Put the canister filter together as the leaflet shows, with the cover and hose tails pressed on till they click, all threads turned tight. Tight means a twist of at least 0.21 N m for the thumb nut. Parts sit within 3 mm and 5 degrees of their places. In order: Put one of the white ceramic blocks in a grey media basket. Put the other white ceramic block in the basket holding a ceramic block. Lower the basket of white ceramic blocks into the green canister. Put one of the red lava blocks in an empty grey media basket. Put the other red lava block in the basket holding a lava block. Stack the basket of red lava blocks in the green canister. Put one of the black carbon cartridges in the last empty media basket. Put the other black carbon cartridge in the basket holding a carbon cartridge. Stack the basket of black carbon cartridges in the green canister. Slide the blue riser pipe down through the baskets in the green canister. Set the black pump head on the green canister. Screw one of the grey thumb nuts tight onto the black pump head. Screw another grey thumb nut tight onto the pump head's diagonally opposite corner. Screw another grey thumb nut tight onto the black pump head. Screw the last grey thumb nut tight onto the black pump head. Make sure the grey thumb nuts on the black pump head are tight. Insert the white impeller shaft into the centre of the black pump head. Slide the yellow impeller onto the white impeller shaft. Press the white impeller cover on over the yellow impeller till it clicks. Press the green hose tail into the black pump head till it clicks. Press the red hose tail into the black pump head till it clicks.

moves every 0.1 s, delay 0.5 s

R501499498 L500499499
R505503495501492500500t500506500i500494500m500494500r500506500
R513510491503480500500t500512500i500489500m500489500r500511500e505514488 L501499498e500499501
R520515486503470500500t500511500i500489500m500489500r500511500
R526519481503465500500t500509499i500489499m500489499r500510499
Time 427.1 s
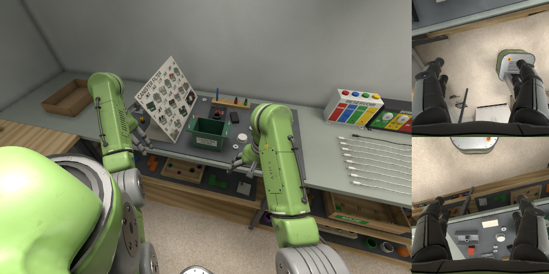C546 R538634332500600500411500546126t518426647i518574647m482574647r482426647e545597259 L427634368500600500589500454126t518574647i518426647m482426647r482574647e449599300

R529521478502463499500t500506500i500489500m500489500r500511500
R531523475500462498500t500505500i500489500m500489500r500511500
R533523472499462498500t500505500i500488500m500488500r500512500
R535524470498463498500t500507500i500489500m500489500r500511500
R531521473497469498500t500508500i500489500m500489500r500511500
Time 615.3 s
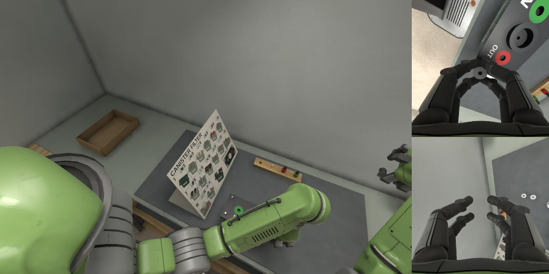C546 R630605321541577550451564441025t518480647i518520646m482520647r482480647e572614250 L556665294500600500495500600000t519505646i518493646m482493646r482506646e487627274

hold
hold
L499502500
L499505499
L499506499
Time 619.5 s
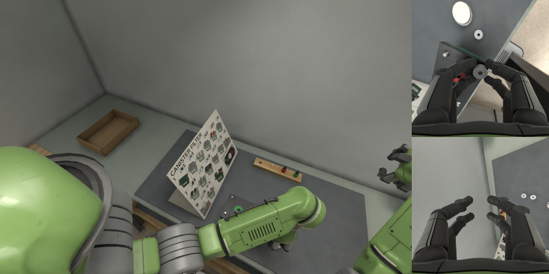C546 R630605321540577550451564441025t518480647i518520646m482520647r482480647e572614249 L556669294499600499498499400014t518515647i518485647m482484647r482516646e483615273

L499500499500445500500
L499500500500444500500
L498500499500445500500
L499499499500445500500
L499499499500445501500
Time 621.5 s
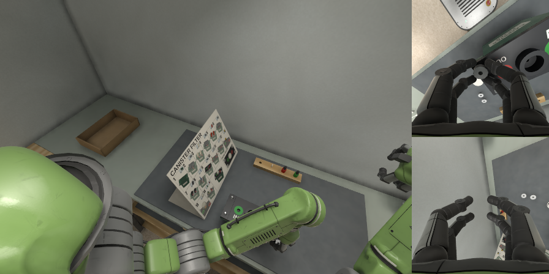C546 R630605321540577550451564441025t518480647i518520646m482520647r482480647e572614249 L556670294499600499443500582014t518515647i518485647m482485647r482515646e487633274

L499499500500445500500
L498499500500445500500
L498500499500446501500
L499500499500450501500
L499499499501457500500t500497500i500504500m500503500r500498500
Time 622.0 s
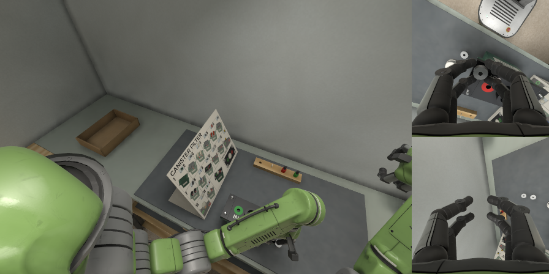C546 R630605321540577550451564441025t518480647i518520646m482520647r482480647e572614249 L556670294500600499400500493014t518515647i518485647m482485647r482515646e487635274

L499499500501473500500t500495500i500506500m500505500r500495500
L498499500500489500500t500495500m500505500
Lt500495500i500506500m500505500r500495500
Lt500495500i500506500m500505500r500495500
Lt500500499i500501499m500501500r500495500
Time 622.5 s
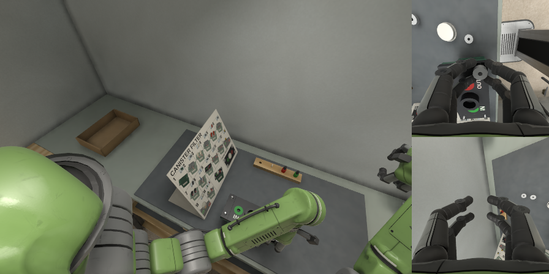C546 R630605321540577550451564441025t518480647i518520646m482520647r482480647e572614249 L556670294499600499452499412014t518515647i518485647m482485647r482515646e488634274

L499500499t500497498i500505497m500504498r500497498
Lr500497498
L499499499500503499500i500505498
L499499499500518499500
L499499500500535500500
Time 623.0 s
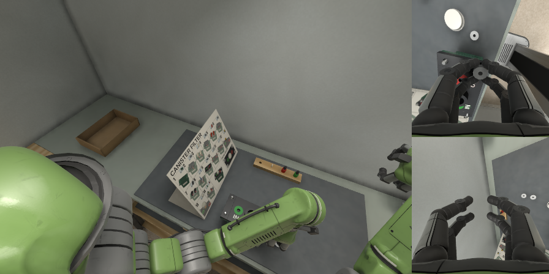C546 R630605321540577550451564441025t518480647i518520646m482520647r482480647e572614249 L556669294499600499475499403002t518509647i518491648m482490647r482510647e487634274

L499499499500547500500
L499499499500552499500
L498499500500554499500
L499499500500555500500
L499499499500555500500
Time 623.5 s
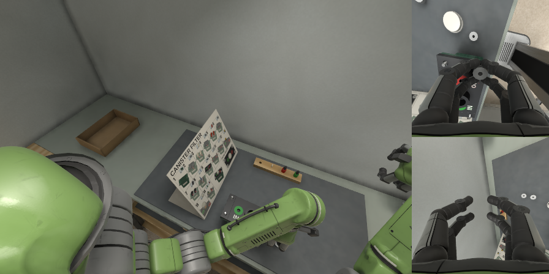C546 R630605321540577550451564441025t518480647i518520646m482520647r482480647e572614249 L556670294500600499464499407000t519508646i518492647m482491646r482509646e487634274

L499499499499556500500
L499499499499555500500
L498500500500555499500t500499500
L498500500500556499500
L499499499500555500500
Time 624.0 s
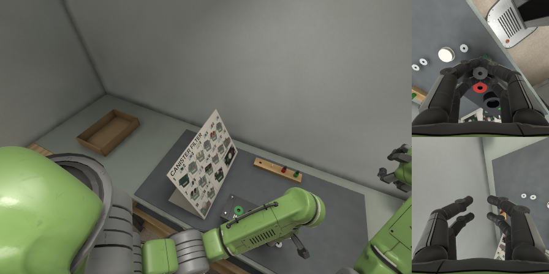C546 R630605321540577550451564441025t518480647i518520646m482520647r482480647e572614249 L556670294500600500403500475000t519507646i518493646m482493646r482508646e486631273

L499499499500555500500
L499499500500555499500
L499499500500555499500
L499499500500555500500
L499499499500555500500
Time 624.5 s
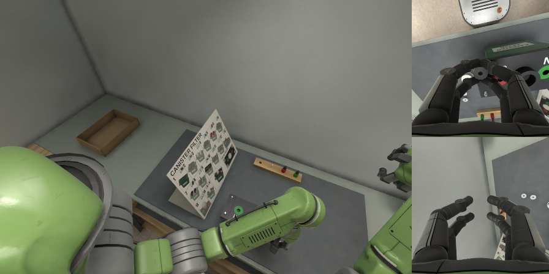C546 R630605321540577550451564441025t518480647i518520646m482520647r482480647e572614249 L556670294500600499430500571000t519507646i518493646m482493646r482508646e485627273

L499499499500555499500
L499499500499556499500
L499499500499555500500
L499499499500555499500
L499499499500555499500
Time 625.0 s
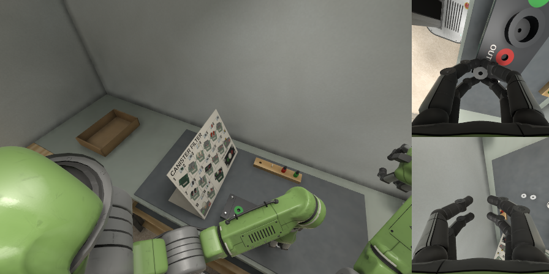C546 R630605321540577550451564441025t518480647i518520646m482520647r482480647e572614250 L556670294499600500525501597000t519507646i518493646m482493646r482508646e484622273

L499499499500555499500
L499499499500555499500
L499499499500556499500
L499499499500556500500
L499499499500555500500e501496500
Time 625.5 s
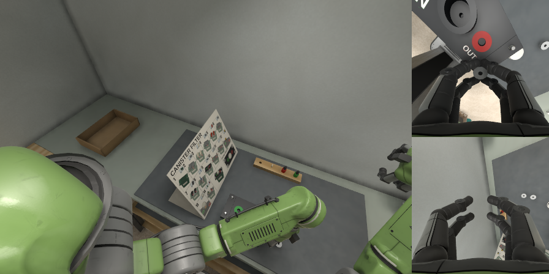C546 R630605321540577550451564441025t518480647i518520646m482520647r482480647e572614249 L556670294499600499596501528000t519507646i518493646m482493646r482508646e483618273

L499499499500554499500e501502501
L499499499499550499500
L499499500500543500500
L499499499500527500500t500501500i500501499m500499500r500500499
L499499499500511500500t500505501i500496500m500495501r500504501
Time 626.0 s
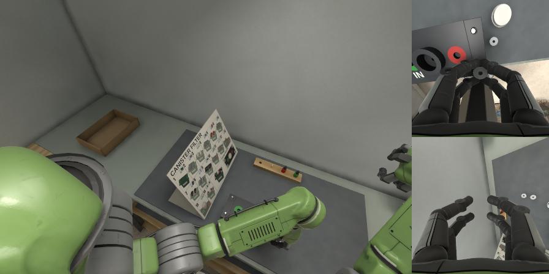C546 R630605321540577550451564441025t518480647i518520646m482520647r482480647e572614249 L556670294499600500573500431000t519507646i518493646m482493646r482508646e483614272

Lt500507501i500493500m500493501r500506501
Lt500507500m500493501r500506501
Lm500494500
Lt500501500m500497500
L499500500500497500500m500499500
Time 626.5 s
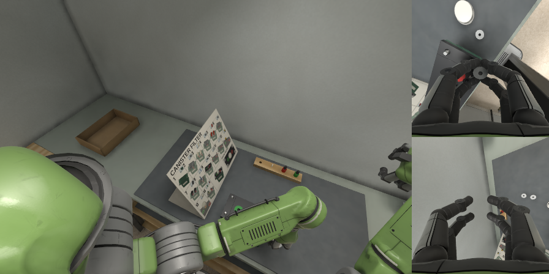C546 R630604321540577550451564441025t518480647i518520646m482520647r482480647e572613250 L556669294499600500500500400000t519507646i518492646m482493646r482508646e483612272

L499500499500482500500
L498500499500465500500
L498499499500454500500m500501500
L499499500501448500500
L499499500501445500500
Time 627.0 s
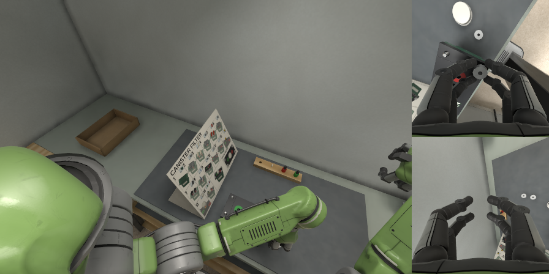C546 R630604321540577550451564441025t518480647i518520646m482520647r482480647e572613250 L556669294499600500498500400013t519515646i518486646m482485646r482514647e483612272

L499500500500444500500
L499500499500445500500
L499499499500445501500
L499499499500445501500
L499500500501445500500
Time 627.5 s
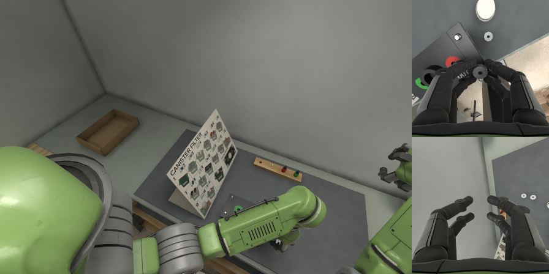C546 R630604321540577550451564441025t518480647i518520646m482520647r482480647e572613250 L556669294500600499559500419013t519514647i518485647m482485647r482515647e483615273

L499500500501445500500
L499499500500445500500
L499499499500444500500
L498500499500445501500
L498500499500445501500
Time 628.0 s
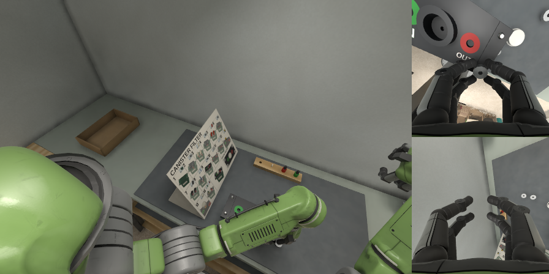C546 R630604321540577550451564441025t518480647i518520646m482520647r482480647e572613250 L556669294499600499599501510013t519514647i518485647m482485646r482515647e484620273

L499499500500445500500
L499499500500445500500
L499499500500445500500
L499500499500445501500e502502501
L499500499500445501500e501498500
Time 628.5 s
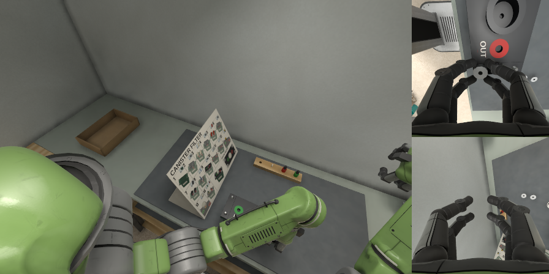C546 R630604321540577550451564441025t518480647i518520646m482520647r482480647e572613250 L556669294500600500542501591013t519514647i518485647m482485646r482515647e485625273

L498500499500445500500
L498500500501445500500e501502500
L499499500501445500500e502498500
L499499499500445500500e501498501
L499499499500445500500e501500501
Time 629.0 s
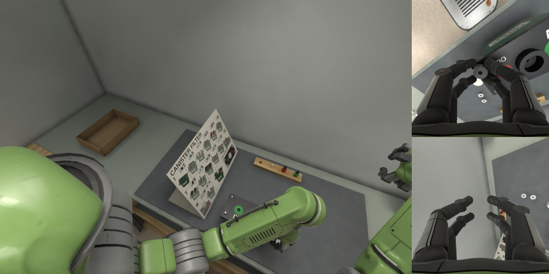C546 R630605321540577550451564441025t518480647i518520646m482520647r482480647e572614250 L556669294500600499443500582013t519514647i518485647m482485646r482515647e486629273

L499499500500445500500e502500501
L499499500500444500500
L499500500500445500500
L498500499500450500500
L498499499501458500500t500497500i500503500m500503500r500497500
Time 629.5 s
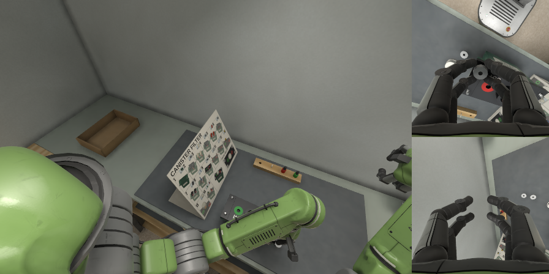C546 R630606321540577550451564441025t518480647i518520646m482520647r482480647e571614249 L556670294499600500400499493013t519514647i518485647m482485646r482515647e486631273

L499499499501474500500t500495500i500505500m500505500r500494500
L499500499500489500500t500495500
Lt500495500i500505500m500505500r500494500
Lt500495500i500505500m500501500r500494500
L499499500t500499499i500502499m500502499r500497499
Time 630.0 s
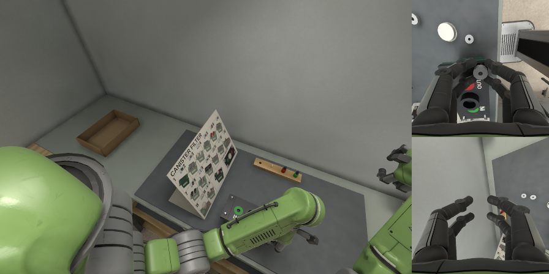C546 R630606321540577550451564441025t518480647i518520646m482520647r482480647e571614249 L556670294500600499452499412013t519514647i518485647m482485646r482515647e486633274

Lt500499498i500503498m500504498r500496497
L499500500500503500500
L499499500500518500500r500496498
L499499500500535500500
L499499499500547499500
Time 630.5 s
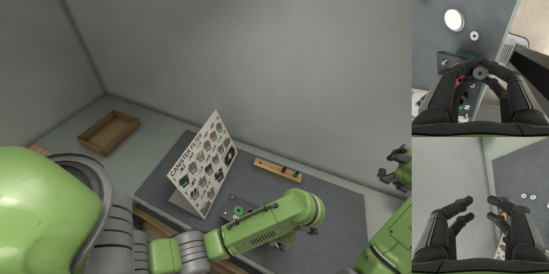C546 R630606321540577550451564441025t518480647i518520646m482520647r482480647e572614249 L556670294500600499475499403001t519507647i518491647m482489647r482509648e487634274

L498499499500552499500
L499499499500554500500
L499499499499555500500
L499499499499556500500
L499499500500555499500
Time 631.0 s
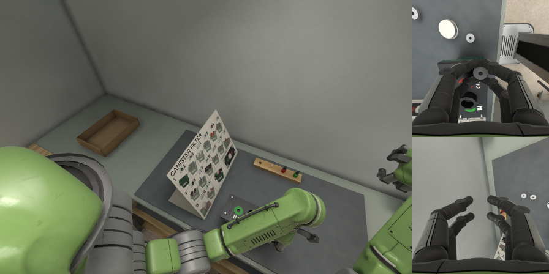C546 R630605321540577550451564441025t518480647i518520646m482520647r482480647e572614249 L556670294499600500443499418000t519507645i518492646m482493645r482508646e487633274

L499499499500555499500
L499499499500556500500
L499500499500555500500
L499499499500555499500
L499499499500555499500
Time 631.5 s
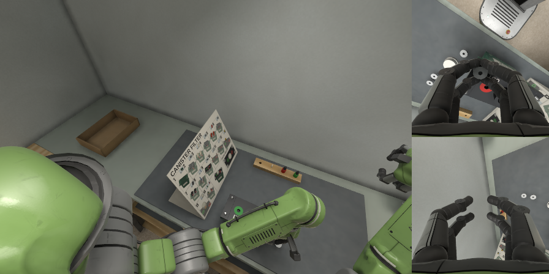C546 R630606321540577550451564441025t518480647i518520646m482520647r482480647e571614249 L556670294499600499400499506000t519507645i518492646m482493645r482508646e486629273

L499499499500555500500
L499499499500555500500
L499499499500555500500
L498499499499556500500
L499499500499556499500
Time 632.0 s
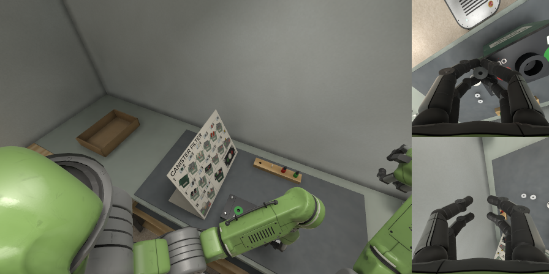C546 R630606321540577550451564441025t518480647i518520646m482520647r482480647e571614249 L556670294500600500455500589000t519507645i518492646m482493645r482508646e484625273

L499499500500555499500
L498499499500555499500
L499499499500555499500
L499499500500555499500
L499499500500555500500
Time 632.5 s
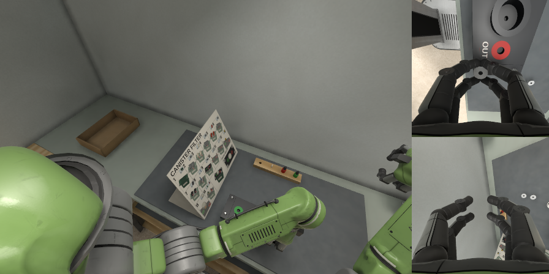C546 R630606321540577550451564441025t518480647i518520646m482520647r482480647e571614249 L556670294499600499553501585000t519507645i518492646m482493645r482508646e484621273

L499499499500555500500
L499499499500556499500
L499499500500556499500e499499500
L499499500500555499500
L499499499500554500500e501500500
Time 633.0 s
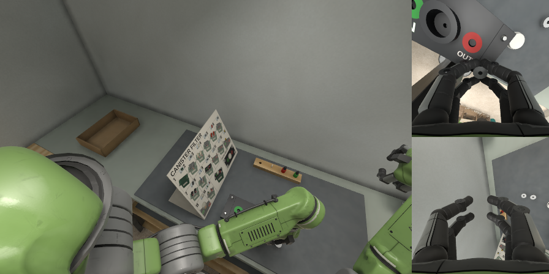C546 R630605321540577550451564441025t518480647i518520646m482520647r482480647e572614249 L556670294500600499600500498000t519507645i518492646m482493645r482508646e483617272

L499499499500550500500
L499499500499543500500t499500501
L499499500499527500500t499502501i500500499m500499500r500500499
L499499499500511499500t500505501i500496500m500495501r500504500
Lt500507501i500494501m500493501r500507500e501508500
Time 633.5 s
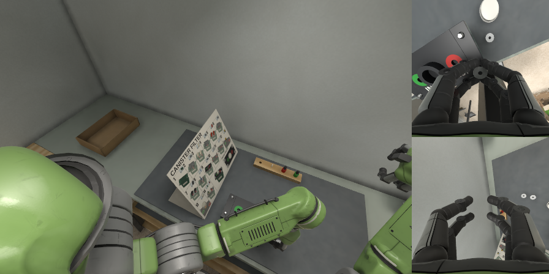C546 R630605321541577550451564441025t518480647i518520646m482520647r482480647e572614250 L556669294500600500549500413000t519507645i518491646m482493646r482507646e483613272

Re500499500 L499499499500500500500t500507501i500494501m500493501r500507501e502508501
L499500500m500494501
Lt500501500m500498500r500502500
L499499500500497500500
L499499499500482500500
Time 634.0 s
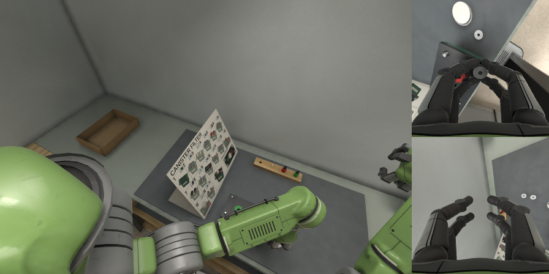C546 R630604321540577550451564441025t518480647i518520646m482520647r482480647e572614250 L556669294500600499498499400004t519510646i518490646m482491646r482509646e483612272

L499499499500465500500
L499500499501454500500
L498500500501448500500
L498500500500445500500
L499499500500444500500
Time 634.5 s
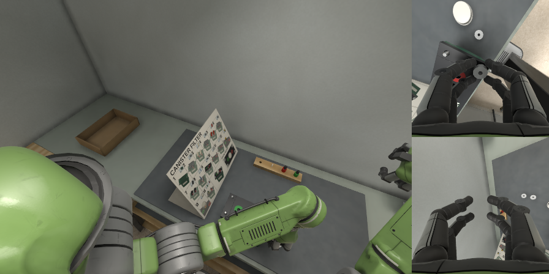C546 R630604321540577550451564441025t518480647i518520646m482520647r482480647e572613249 L556669294499600499503499400014t519515647i518485646m482485647r482515646e483613272

L499499499500445501500
L499500499500445501500
L499499500500445500500
L499499499501445500500
L499499499501445501500
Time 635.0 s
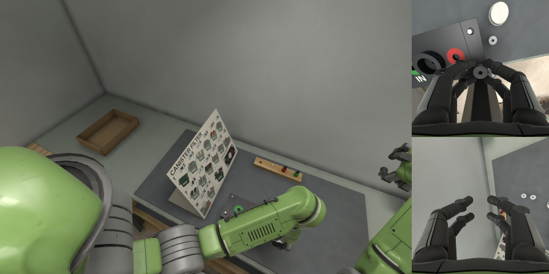C546 R630604321540577550451564441025t518480647i518520646m482520647r482480647e572613250 L556669294500600499581500442014t519515647i518485646m482485646r482515646e483618273

L499500500500445501500
L499500500500445500500
L499500499500445500500
L499499499500444500500
L498499500500445501500
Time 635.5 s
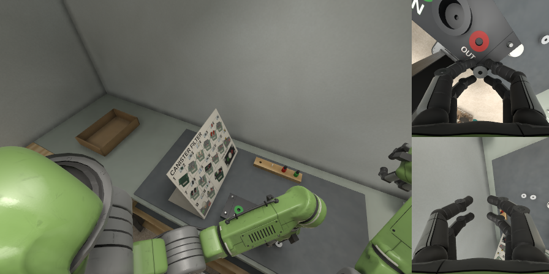C546 R630604321540577550451564441025t518480647i518520646m482520647r482480647e572613249 L556668294500600500592500540014t519515647i518485646m482485646r482515646e484623273

L498500500500445501500e501502501
L499500500501445500500
L499500499501445500500e501501500
L499499499500445500500e501499500
L499499499500445500500e500498501
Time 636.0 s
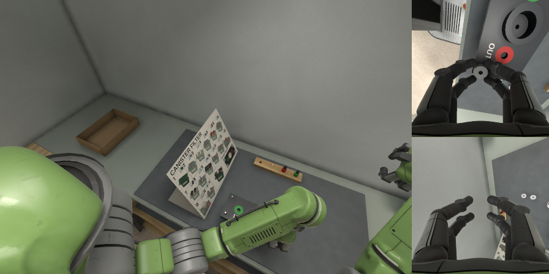C546 R630604321540577550451564441025t518480647i518520646m482520647r482480647e572613249 L556668294500600499512501599014t519515647i518485646m482485646r482515646e485628273

L499500500500445500500
Re500501500 L498500500500445500500e501500501
L498499500500445500500
L499499499500444500500
L499499499500444500500
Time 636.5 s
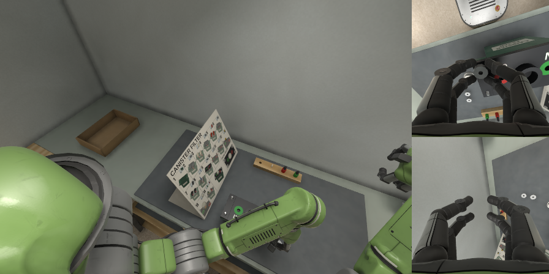C546 R630605321540577550451564441025t518480647i518520646m482520647r482480647e571614249 L556670294500600499421500561014t519515647i518485646m482485646r482515646e486630273

L499499500500445501500
L499500500500446501500
L499500499501450500500
L499499499501458500500t500497500i500502500m500502500r500498500
L498499499500474500500t500495500i500505500m500505500r500495500
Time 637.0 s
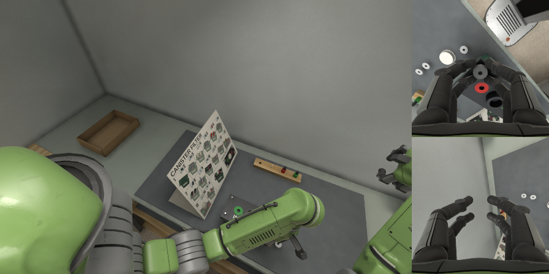C546 R630606321540577550451564441025t518480647i518520646m482520647r482480647e571614249 L556670294500600499407500463014t519515647i518485646m482485646r482515646e486632273

L498500500500489500500t500495500
Lt500495500i500505500m500505500r500495500
Lt500495500i500505500m500505500r500495500
Lt500499500i500505500m500505500r500495500
Lt500498499i500503499m500503499r500497499
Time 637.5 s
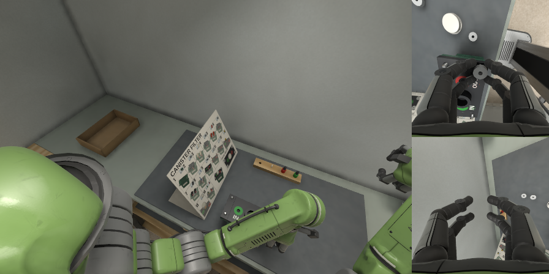C546 R630606321540577550451564441025t518480647i518520646m482520647r482480647e571614249 L556670294499600500470500405012t519513647i518486646m482486646r482514646e487635274

L499499499500503500500t500495497i500506496m500507496r500493496
L499499499500518500500t500495498i500504497m500505497r500495497
L499499499500535499500m500504498
L499499500499547499500t500498499
L499499500500553500500t500498499i500504499m500504499r500496499
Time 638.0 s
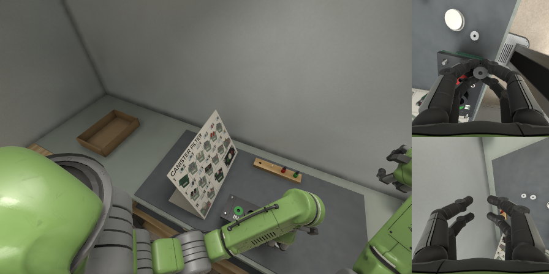C546 R630606321540577550451564441025t518480647i518520646m482520647r482480647e571614249 L556670294499600500475500403001t519509647i518491647m482491647r482510647e487635274

L499499499500555500500t499497498i500505498r500495498
L499499499500555499500t499497499m500504498
L499499499499555499500
L499499499500555500500i500505498
L499499499500556500500
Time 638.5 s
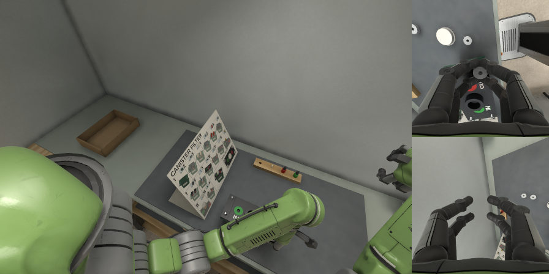C546 R630606321540577550451564441025t518480647i518520646m482520647r482480647e572614249 L556671294499600499428499431000t519506646i518492646m482494645r482508646e487634274

L499499499500556499500r500495498
L499499499500555499500
L499499499500555500500
L499499499500555500500
L499499500500556500500
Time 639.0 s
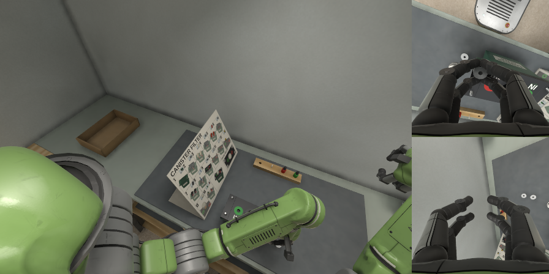C546 R630606321540577550451564441025t518480647i518520646m482520647r482480647e571614249 L556671294499600500404499527000t519506646i518493646m482494645r482507646e486630273

L499499500500556499500
L499499499499555499500
L499499499500555500500
L499499500500556500500
L499499499500556499500
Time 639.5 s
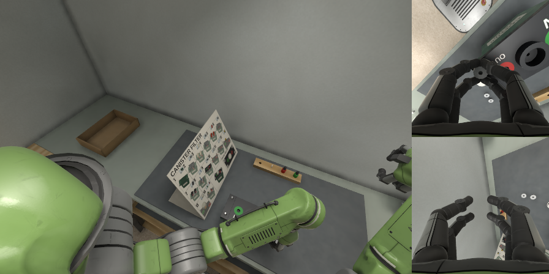C546 R630606321540577550451564441025t518480647i518520646m482520647r482480647e571614249 L556671294499600500474500597000t519506646i518493646m482494645r482507646e485626273

L499499499500555499500
L499499499500555500500
L499499499500555500500
L499499499499555499500
L499499499499556499500
